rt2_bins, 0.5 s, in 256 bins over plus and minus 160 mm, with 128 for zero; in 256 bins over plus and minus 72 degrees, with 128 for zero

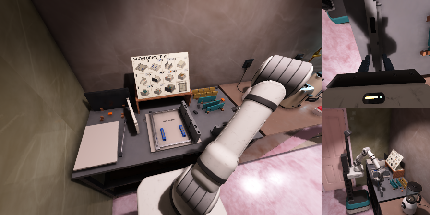R 359 -465 98, -1 0 -100, 100 -8 -1, 38. Base. Camera 3 133 739, 68 -15 -71, -21 -98 0

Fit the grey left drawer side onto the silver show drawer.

0 128 128 119 128 128 129 255 128 128 128
